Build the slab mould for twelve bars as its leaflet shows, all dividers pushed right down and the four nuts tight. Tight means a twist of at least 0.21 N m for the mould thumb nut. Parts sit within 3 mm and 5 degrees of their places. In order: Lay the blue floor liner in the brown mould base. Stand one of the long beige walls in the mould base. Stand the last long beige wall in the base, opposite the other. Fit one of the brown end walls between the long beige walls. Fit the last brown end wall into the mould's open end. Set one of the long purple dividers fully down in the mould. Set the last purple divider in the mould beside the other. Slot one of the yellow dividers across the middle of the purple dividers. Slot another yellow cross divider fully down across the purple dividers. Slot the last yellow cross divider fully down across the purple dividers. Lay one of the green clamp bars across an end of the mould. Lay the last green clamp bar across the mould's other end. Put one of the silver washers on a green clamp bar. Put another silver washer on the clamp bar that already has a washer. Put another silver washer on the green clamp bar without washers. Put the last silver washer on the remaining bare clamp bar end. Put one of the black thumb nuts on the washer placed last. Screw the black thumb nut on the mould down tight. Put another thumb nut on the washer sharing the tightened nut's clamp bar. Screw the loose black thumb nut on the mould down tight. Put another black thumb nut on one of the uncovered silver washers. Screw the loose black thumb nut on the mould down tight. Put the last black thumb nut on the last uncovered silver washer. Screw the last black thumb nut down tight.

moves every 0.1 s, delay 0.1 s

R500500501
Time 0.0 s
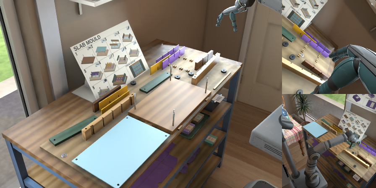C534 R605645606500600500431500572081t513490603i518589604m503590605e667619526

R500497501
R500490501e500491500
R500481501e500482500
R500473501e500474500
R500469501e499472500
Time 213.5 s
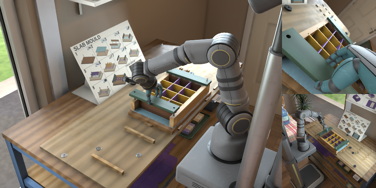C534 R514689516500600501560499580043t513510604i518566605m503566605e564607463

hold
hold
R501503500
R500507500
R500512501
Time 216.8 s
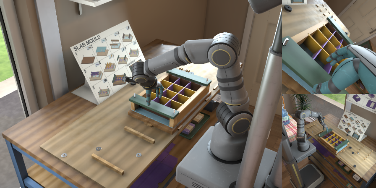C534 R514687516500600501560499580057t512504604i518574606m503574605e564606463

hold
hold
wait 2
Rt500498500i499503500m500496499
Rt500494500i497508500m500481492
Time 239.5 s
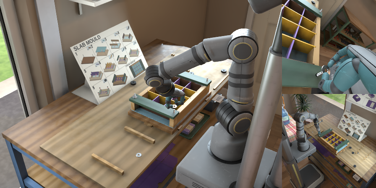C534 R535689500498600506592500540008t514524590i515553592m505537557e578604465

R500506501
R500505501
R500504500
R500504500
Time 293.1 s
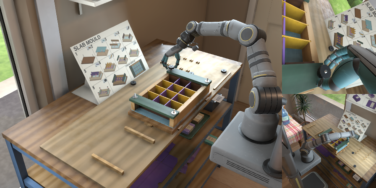C534 R539691591500600500401500488031t513518604i520561605m505561605e613629538

Rt500504500i500496500m500495500
Rt500499500i500496500m500495500
Ri500496500m500495500
Rt500504499i499499499m500499499
Rt502519495i499493498m500494497
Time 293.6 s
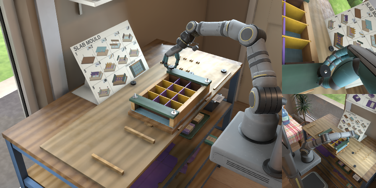C534 R539691591500600500401500488024t513518604i520556605m505555606e613629538

Rt503532488i498487496m500488494
Rt504536483i498483494m500484492
R499499499t504534485
Rt505534484i497482493m499483492
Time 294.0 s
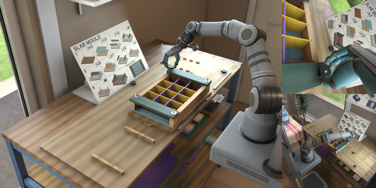C534 R539691592500600500401500488020t512523604i521556605m506555605e613629538

hold
hold
Rt506534484
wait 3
Rt507534484
hold
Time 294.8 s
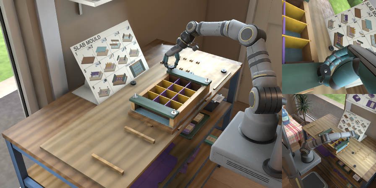C534 R539691592500600500401501488020t513522604i521555605m506554605e613629538

hold
hold
hold
R499499498500517500500
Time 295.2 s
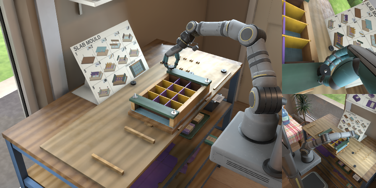C534 R539691592501600500401501488020t513522604i521555605m506554604e613629538

R499499498500535500500
R499499497500549500500
R499500497500554500500
R498500497500555500500
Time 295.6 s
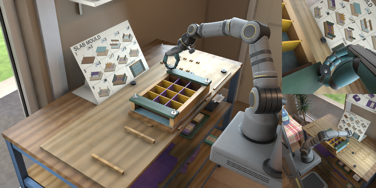C534 R539691592501600500406501533020t512522604i521555605m506554605e612619529

R498500498500555500500
R498500498501555500500
R498500499501552501500
R498499500502537501500
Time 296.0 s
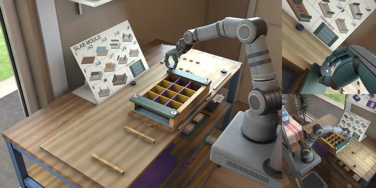C534 R539691591501600499443501582020t509523604i521555604m506555605e600613515

R498499500501521501500
R498499500501508500500
hold
hold
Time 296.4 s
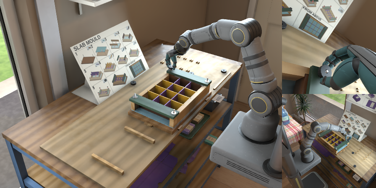C534 R539691591500600500458500591019t507523604i521554604m506555605e596613511

hold
R499500500500519500500
R499500501500539500500
R500499501500555500500
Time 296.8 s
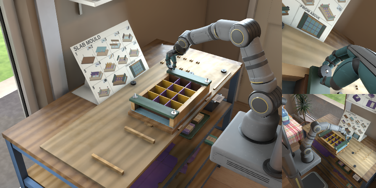C534 R539691591500600499474501596019t507523604i521554604m506556605e592614510

R500499501501557500500
R500499501502542499500
R500499500502524499500
hold
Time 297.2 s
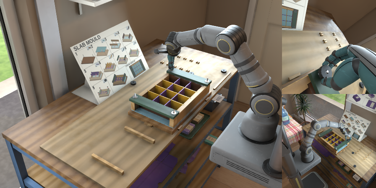C534 R539691591500600500524500597018t504524603i521553604m507556605e581619507

R501499500500503500500
hold
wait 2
R501499501500518500500
R501499501500533500500
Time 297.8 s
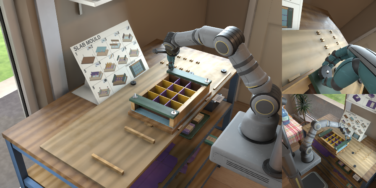C534 R539691591500600500526500597018t503524603i521553604m507556605e581619507

R501499500500533500500
hold
hold
hold
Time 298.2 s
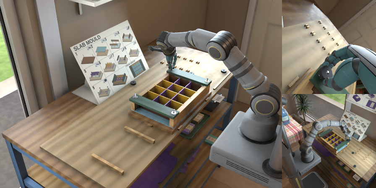C534 R539691592500600500554500584017t501524602i521552604m507556605e575625509

hold
Rt510517496i498493498m498490497
Rt501500500i500499500m500499500
R502499500t500499500i500501500m500501500
Rt501498500i500502500m500501500
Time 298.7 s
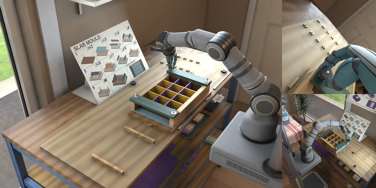C534 R539691592500600500555500584020t500522603i522553604m508558606e575625509

Rt501498500i500502500m500502500
Rt501498500i500502500m500502500
Rt506491501i500510501m500508500
Rt509491501i500514500m499507499
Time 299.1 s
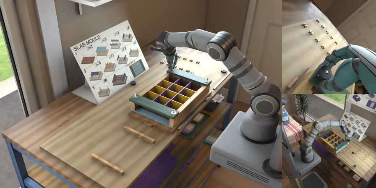C534 R539691592500600500555500584027t502519603i522557605m508561606e575625509

Rt509493501i498511500
Rt506497501i498504500m498502500
Rt504500501i498499501
hold
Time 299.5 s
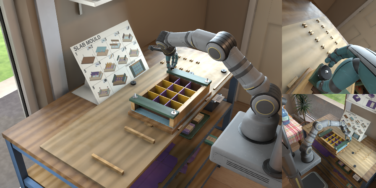C534 R539691592500600500555500584042t511512604i520567605m506566605e575625509

Ri500499500
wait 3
R500497500
R500493500
R501485500
